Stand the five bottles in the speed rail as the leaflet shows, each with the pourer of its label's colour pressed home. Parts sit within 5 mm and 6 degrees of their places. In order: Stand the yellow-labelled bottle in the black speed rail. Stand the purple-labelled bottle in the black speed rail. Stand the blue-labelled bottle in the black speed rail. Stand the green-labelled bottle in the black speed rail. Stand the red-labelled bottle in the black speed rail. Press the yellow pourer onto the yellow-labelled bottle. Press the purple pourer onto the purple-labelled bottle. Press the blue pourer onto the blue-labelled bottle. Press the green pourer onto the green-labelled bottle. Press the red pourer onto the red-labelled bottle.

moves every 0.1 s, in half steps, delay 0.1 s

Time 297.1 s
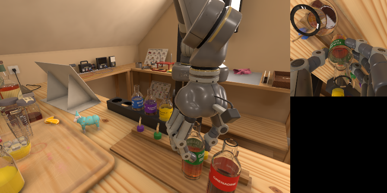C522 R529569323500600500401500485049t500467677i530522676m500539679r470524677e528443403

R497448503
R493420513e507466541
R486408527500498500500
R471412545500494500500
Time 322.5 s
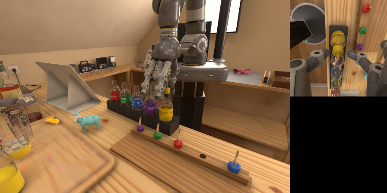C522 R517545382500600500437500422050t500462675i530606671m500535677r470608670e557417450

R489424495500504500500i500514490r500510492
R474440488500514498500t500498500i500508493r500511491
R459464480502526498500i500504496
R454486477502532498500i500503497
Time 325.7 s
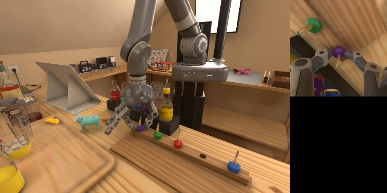C522 R490583369500600500402500479023t500475676i530622659m500522678r470623659e515437425

Rt500519492i500492506m500471487r500492506
Rt500520492i500492506m500471487r500492506
Ri500492506r500492506
Ri500492505r500492505
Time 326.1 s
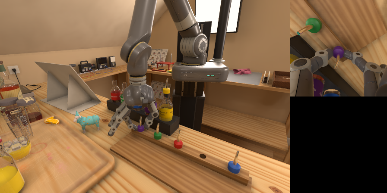C522 R490583369500600500402500479022t500476676i530613666m500521677r470614666e515437425

R498488500i500492505r500492505
R498468500i500492505r500492505
R502444500t500518493i500492505m500474489r500492505
R504422501t500512496i500491504m500482494r500492504
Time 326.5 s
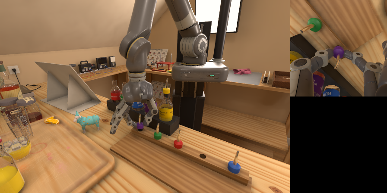C522 R490578369500600500402500479022t500476676i530604672m500521677r470604672e517436427

R503408505t500510497i500494503m500485495
R502402509t500512496i500495502m500482494
R508402518t500514495m500478492r500496501
R513408532502502498500t500516494m500475490
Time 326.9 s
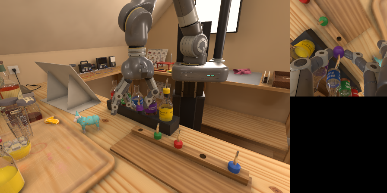C522 R491558370500600499402499479022t500476676i530596676m500522678r470597675e527427436

R521422552502504498500t500518493m500473488r500498501
R529442572500506498500t500520492m500470486
R533458581500506498500
R533468581502506498500m500470487
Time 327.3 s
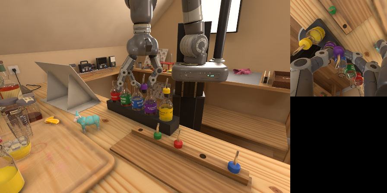C522 R496542383500600499402499482022t500476675i530595676m500521678r470595676e545419446

R526486564
R517506541
R508514520t500517494i500499500m500473489
R501510506t500511496i500498501m500482493r500498501
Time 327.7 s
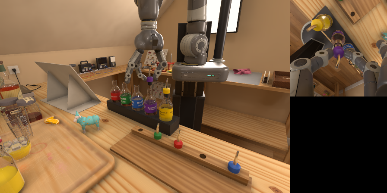C522 R501540395500600500401500484022t500476675i530595676m500521678r470595676e560417453

Rt500508497m500486495
Rr500499500
Ri500501500r500501500
R500506500r500501499
R498518500
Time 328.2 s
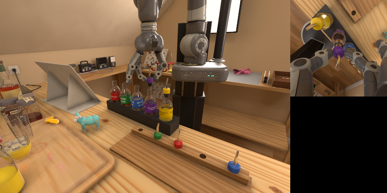C522 R501541395500600500401500484023t500475676i530594677m500521678r470594677e559417453

R498528500
R498530500
R500526500
R502522500
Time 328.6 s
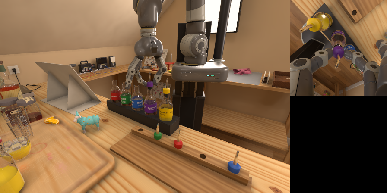C522 R501546395500600500401501484023t500475676i530595677m500521678r470594676e555417451

R500518500
R500518502t500511497m500485495r500501500
R500518502t500513496m500483494
R500518500t500515496m500480493
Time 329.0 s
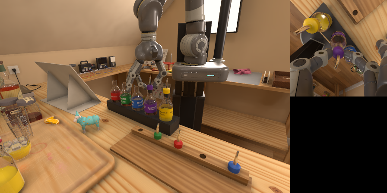C522 R501549395500600500401500484022t500475675i530595677m500521677r470594676e553417450

Rt500517494m500477491
Rt500518494m500474490
Rt500520493m500471488
R500512502t500510497m500485495
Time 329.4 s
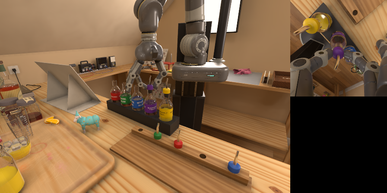C522 R501549395500600500401500484021t500476675i530595677m500520676r470595676e553418450

R500504502t500499500m500499500
R500500500t500498500m500501500
R500500500t500497500m500502500
R500498502t500497500m500503500
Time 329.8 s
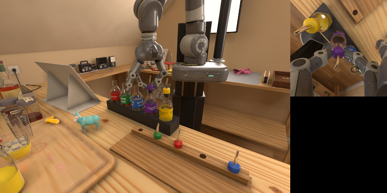C522 R501549395500600500401500484025t500474675i530595677m500522677r470595676e553418451

R500496500t500492500i500509496m500509500r500509496
R500482500t500484500i500517491m500518501r500519490
R500458500t500484500i500517490m500518501r500522486
R506434493i500514491r500518487
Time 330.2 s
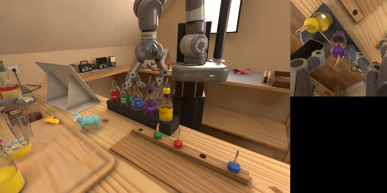C522 R501547395500600500401500484041t500466675i530603673m500531677r470604672e555417451

R514418483i500512491r500511491
R527426463500494500500i500510492r500507494
R542454440500486500500r500504496
R554488426500480498500i500505496r500503498
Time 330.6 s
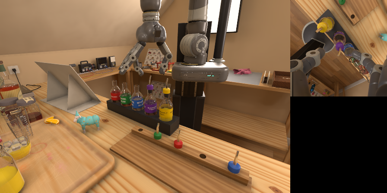C522 R505530389499600500402499481064t500455675i530619662m500543678r470622659e565417455

R557516421500476498500i500505496
R557534421500472500500
R559542423500470500500
R559546423498470500500i500502498e436512457
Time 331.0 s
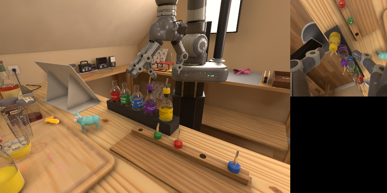C522 R517533374499600501406500465065t500455675i530623658m500543678r470625657e558417450

R556548425498470500500e432516449
R552548424498470500500e438522441
R559548423498468500500e445528434
R559548423498470500500
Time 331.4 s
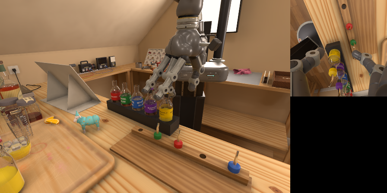C522 R529543357500600501417500444065t500455675i530623659m500543678r470624658e544421438

R556548425498472500500
R554548424498472500500
R554548424498474500500
R556548425496480499500
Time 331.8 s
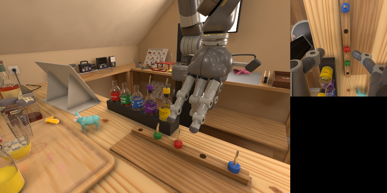C522 R542554340500600501432501427065t500455675i530623659m500543678r470624658e534430420

R556546427496486499500
R547540437
R533530452498498502500
R519518471
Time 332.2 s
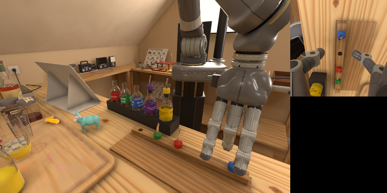C522 R555565322500600501441501420065t500455675i530623659m500543678r470624658e534442401

hold
R500500500498500500500
hold
hold
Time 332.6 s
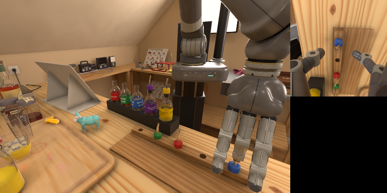C522 R556566320500600500441500419065t500455675i530623659m500543678r470624658e535443399

R498522500t500508500i500502498m500492500
R498546502t500512500m500488500e488522481
R500562500m500488500
R500566500t500511500m500488500
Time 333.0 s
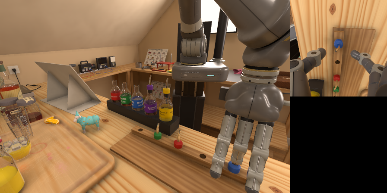C522 R556573320500600500441500419050t500462675i530622659m500535678r470624658e533447396

R502554500t500511500m500489500
R502536500t500511500m500489500
R500518502t500511500m500490500
R500504502t500506500m500495500
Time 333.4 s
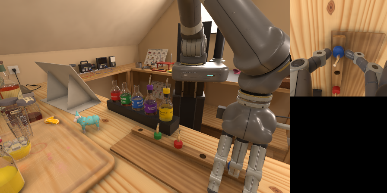C522 R556583320500600500441500419028t500472675i530622659m500523678r470624658e533451392

Rt500505498i500501499m500490496r500499501
Rt500511495i500498502m500478490r500496504
Rt500518492i500494505m500469485r500492507
Ri500492506m500471487r500491507
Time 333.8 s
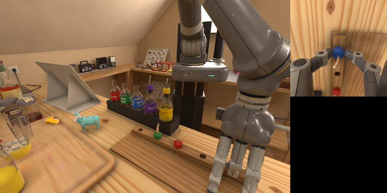C522 R556584320500600500441500419023t500475676i530621661m500521678r470623659e533451392

R500496500t500519493i500492506m500471487r500492506
R500476500i500494504r500492506
R500452500i500498501r500492505
R497428505
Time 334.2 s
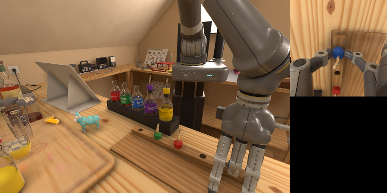C522 R556582320500600500441500419022t500475675i530608670m500521677r470613667e533450393

R491412510e499458547
R481408522i500504497r500494503
R469412536i500504497r500493504
R460418550
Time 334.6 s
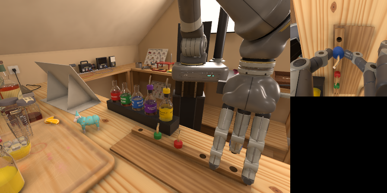C522 R553561324500600499441499419022t500475675i530603673m500521677r470604672e534437407

R452426559r500495503
R446436564502502498500
R443444569
R440452573502502500500
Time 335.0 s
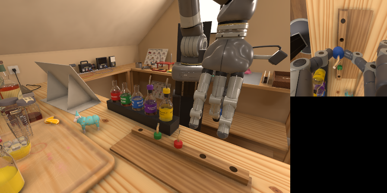C522 R544547335500600499440499420022t500475675i530602674m500521677r470598675e536429421

R440458574502502500500
R437462576
R435464577502502498500
R435468579
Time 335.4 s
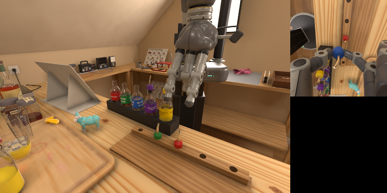C522 R529536354500600499440499420022t500475675i530602674m500521677r470597676e547420442

R435472579502502500500
R435474579502504500500
R435476579
R433478579502502500500
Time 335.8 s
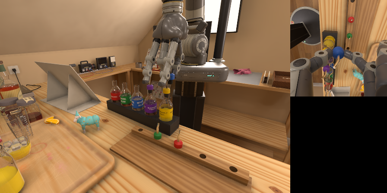C522 R517531369500600499438499421022t500475675i530602674m500521677r470597676e556417449

R434480581
R434484581502502500500
R434492581
R433504579
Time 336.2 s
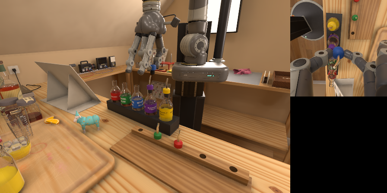C522 R502526388500600499437499422022t500475675i530602674m500521677r470597676e564417454

R436520576502502500500
R446544566
R460562550
R480562526
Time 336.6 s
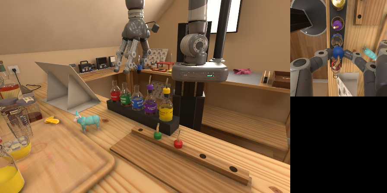C522 R488531404501600499436500423022t500475675i530602674m500521677r470597676e561417454

R494550507
R500526500502500502500
hold
R502500500
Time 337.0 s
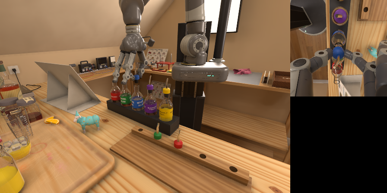C522 R485541408500600500436500423022t500475675i530602674m500521677r470597676e554417453

hold
R500502500
R498512498
R497524497
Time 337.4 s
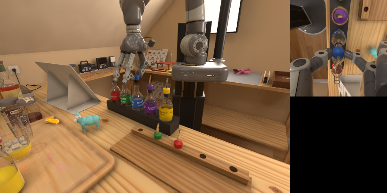C522 R485542408500600500436500423022t500475675i530602674m500521677r470597676e553417453

R496530499
R500530500
R502524500
R500520500
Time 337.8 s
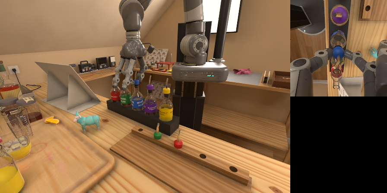C522 R485548408500600500436500423022t500475675i530602674m500521677r470597676e549418452

R500518500e483502504
R500520500
hold
hold
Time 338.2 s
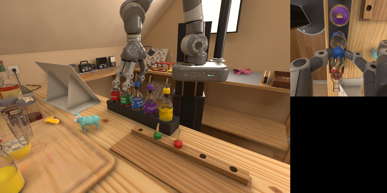C522 R485550408500600500436500423022t500476675i530602674m500521677r470597676e547418453

hold
R498510500t500514495i500505497m500478491r500500499
R498502500t500505499i500502499m500492498r500500499
R500500500t500499500i500501500m500501500r500501500
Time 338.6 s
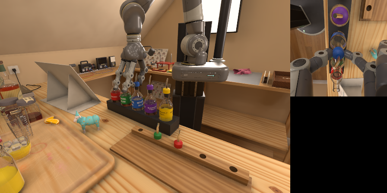C522 R485550408500600500436500423022t500475675i530602674m500521677r470597676e547418453

Rt500498500i500499500m500502500r500501500
R500498502t500497500m500502500
R498492500t500496500m500503500
R498472500t500486500i500512493m500514500r500513492
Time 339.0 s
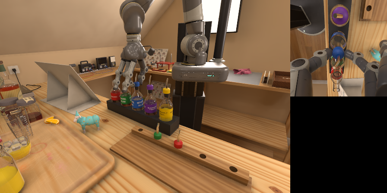C522 R485549408500600500436500423027t500473675i530601674m500523677r470598676e548418453

R503452497t500482500i500516489m500519500r500520488
R510434482500504500500t500486501i500513491m500516501r500520487
R514426464500508500500r500513490
R523442444500518498500i500512490
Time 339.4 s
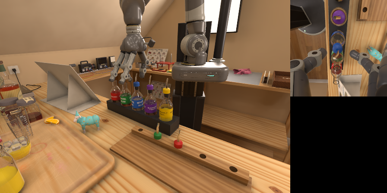C522 R486539406499600500436499424059t500458675i530612667m500540678r470616665e555417453

R531464427500528498500r500505496
R532486423500532498500t500499500m500501500r500507494
R531498427500534500500r500508493
R528506432500534500500i500505496r500504496
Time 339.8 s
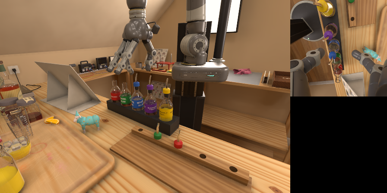C522 R492530391500600500422500437064t500455676i530620661m500543678r470620661e556417452

R529510435498534500500
R530518433498534500500i500503497
R531528429498532500500r500501499
R529542429498530500500
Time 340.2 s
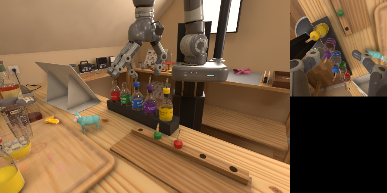C522 R499533374500600500407500463065t500455676i530624657m500543678r470624657e546419446

R530556433500526500500
R526572442500516500500e438526455
R520584455498508502500e440530456
R513588470
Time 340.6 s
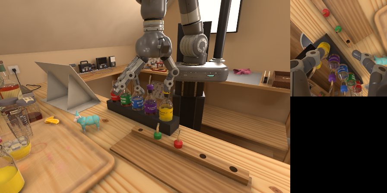C522 R505548360500600501402501479065t500455676i530625657m500543678r470625657e532425436

R508586481
R504570491
R500550498
R500524502
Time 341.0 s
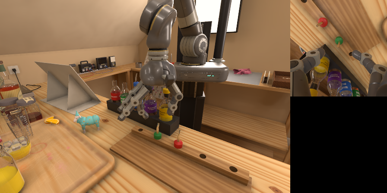C522 R507563356500600501402500480065t500455676i530625657m500543678r470625657e526430428

R500506502
hold
hold
R498522500t500509500m500491500
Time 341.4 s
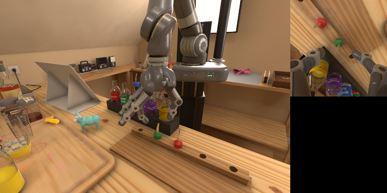C522 R507567356500600500402500480065t500455676i530625657m500543678r470625657e525431427

R498544500t500512500m500488500
R498560500t500512500m500488500
R500564500t500513500m500487500
R500552500t500513500m500487500
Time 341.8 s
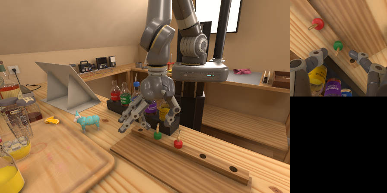C522 R506575356500600500402500480046t500464676i530625657m500533678r470625657e521435423

R500534500t500513500m500487500
R500516502t500503499m500496499
Rt500508497i500496504m500487495r500496504
Rt500515494i500493506m500476489r500493506
